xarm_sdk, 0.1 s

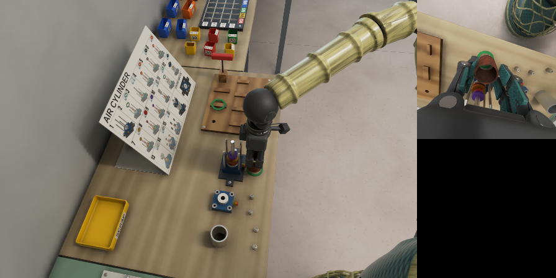R 580 -198 94, 0 0 -100, -33 94 0, 45. Base. Camera 403 276 921, 33 -46 -83, -86 -51 -7
arm.set_servo_cartesian([579.9, -198.0, 93.8, 179.8, -0.1, -160.5])
arm.set_gripper_position(339)
base.move(0.0, 0.0, 0.0)

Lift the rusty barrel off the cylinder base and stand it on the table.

arm.set_servo_cartesian([580.1, -198.5, 113.5, 179.8, -0.1, -160.5])
arm.set_gripper_position(264)
base.move(0.1, 0.0, 0.0)
